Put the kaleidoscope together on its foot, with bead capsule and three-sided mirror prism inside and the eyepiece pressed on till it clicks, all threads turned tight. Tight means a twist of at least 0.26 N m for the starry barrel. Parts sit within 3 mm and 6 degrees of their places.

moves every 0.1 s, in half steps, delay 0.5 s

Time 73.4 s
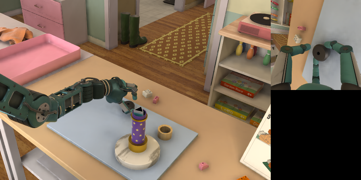C534 R501681493551577539439564454048t500475649i531518652m469518652e436626411

R502420508502508499500
R501406506499510498500
R501398502499512498500
R502398495500512500500
R506406474498510501500
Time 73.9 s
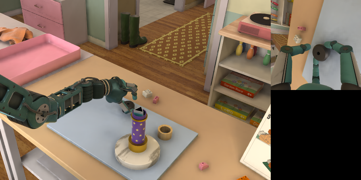C534 R501677493552577538438564455048t500475649i531518652m469518652e435627409

R511416450498510501500
R514440423499512498500
R517460408499512498500
R519474400500512500500
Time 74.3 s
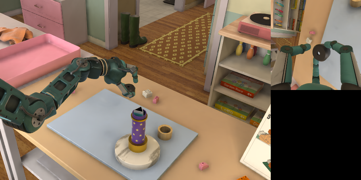C534 R501654492555576535435565460048t500475649i531518652m469518652e433628409

R521480399500512500500
R520484397500514500500
R520484397499514498500
R521486399499512498500
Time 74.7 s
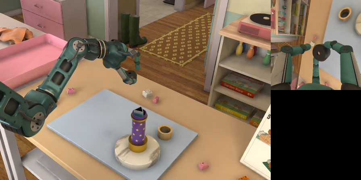C534 R503638479557576530432565465048t500475649i531518652m469518652e433632402

R518492402498512501500
R516504422498510501500
R511514446500508500500
R506514474
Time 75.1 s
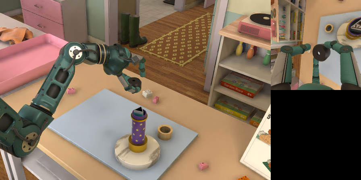C534 R506633459559576526430565470048t500475649i531518652m469518652e432636393

hold
hold
hold
hold
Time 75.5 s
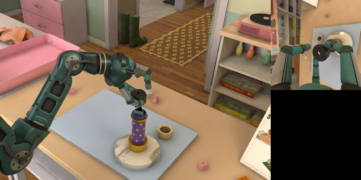C534 R509631437561576521428565476048t500475649i531518652m469518652e430639384

R504506502
R505510504
R505514504
R503516505
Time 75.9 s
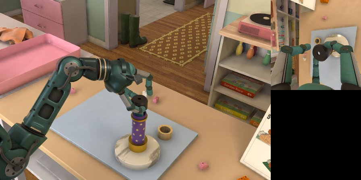C534 R510632434562576520427565477048t500475649i531518652m469518652e428639381

R502516503
R502516503
R501516502
R501516502
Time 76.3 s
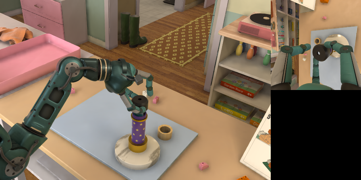C534 R510633434562576520427565477048t500475649i531518652m469518652e428639381

R502516503
R502516503
R502516503
R502516503
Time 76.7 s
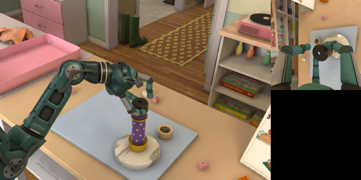C534 R511635434562576520427565477048t500475649i531518652m469518652e427640380

R502516503
R502516503
R502516503
R502516503
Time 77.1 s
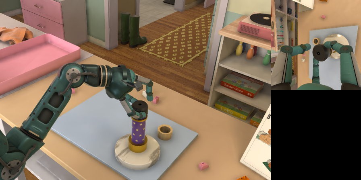C534 R511638434562576520427565477048t500475649i531518652m469518652e427640379

R502520503
R502524503498500501500
R502528503
R502530503
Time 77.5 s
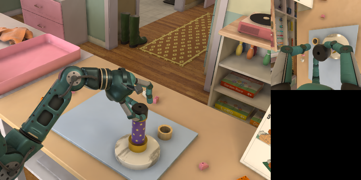C534 R511640434562576520427565477048t500475649i531518652m469518652e426640378

R502534503
Rm514492495
R503534505
Ri486492496
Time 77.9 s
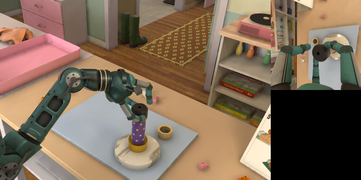C534 R510641434563575520428566477048t500475649i531518652m469518652e425640377

hold
R502532503
R502524503
R502516503
R503506505
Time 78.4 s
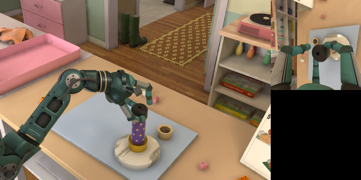C534 R511641434563575520428566478048t500475649i531518651m469518651e425640377

R500498504
R500496504
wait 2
R502504503
R502508503500500500500t500495501i489494497m510494497
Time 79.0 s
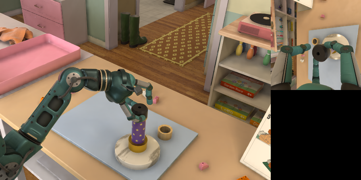C534 R511641434562576520427565477048t500475649i531518651m469518651e426640378

Rt500485503i501500500m498501500
R502504503t500477503i511506500m489506501
R498484504t500480502i513507500m487508501
R491460500i512507500m487507500
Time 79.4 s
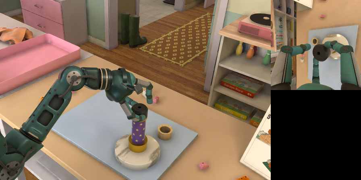C534 R511640434562576519427565477048t500475649i532518652m469518652e426640378

R476438495t500495500i506503500m494504500
R463426491m498501500
R462436489
R468454493
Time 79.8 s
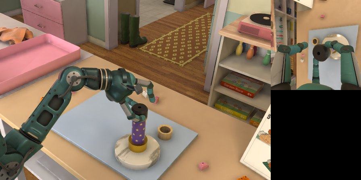C534 R511640434562576519427565477061t500461652i534520652m467519652e426640378

R482478496
hold
hold
hold
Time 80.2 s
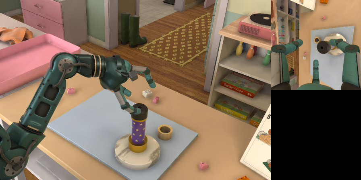C534 R504625432562576520428565477086t500449652i544526652m455526652e428639383

hold
hold
hold
hold
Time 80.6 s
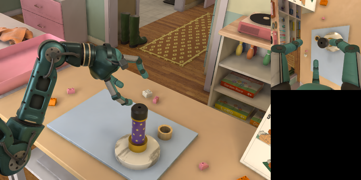C534 R501620431562576520427565477086t500449652i544526652m456526653e429639384

hold
hold
hold
hold
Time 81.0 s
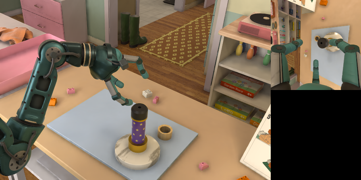C534 R501620431562576519427565477086t500449652i544526652m456526653e429639384

hold
hold
hold
hold
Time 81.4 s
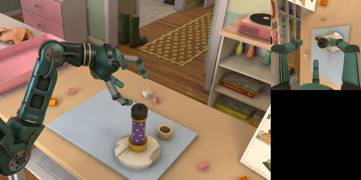C534 R501620431562576519427565477086t500449652i544526652m456526653e429639384

done
